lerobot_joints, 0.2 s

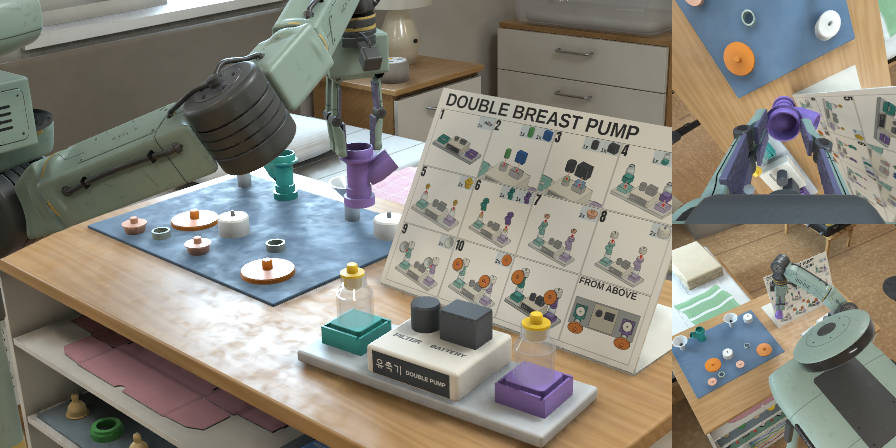R joints 74 109 -69 96 113 -108 -34, 661 -175 226, 0 1 -100, 89 -46 0, 41. Torso joints 618. Base. Camera -326 -1173 634, 64 68 -35, 71 -70 -5
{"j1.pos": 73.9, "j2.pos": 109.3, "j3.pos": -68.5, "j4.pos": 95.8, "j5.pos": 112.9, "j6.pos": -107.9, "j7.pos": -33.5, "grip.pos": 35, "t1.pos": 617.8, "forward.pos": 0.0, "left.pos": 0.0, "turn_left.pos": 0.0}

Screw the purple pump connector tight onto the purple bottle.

{"j1.pos": 79.5, "j2.pos": 109.2, "j3.pos": -68.4, "j4.pos": 94.3, "j5.pos": 112.0, "j6.pos": -108.6, "j7.pos": -48.2, "grip.pos": 26, "t1.pos": 617.9, "forward.pos": -0.1, "left.pos": 0.0, "turn_left.pos": 0.0}
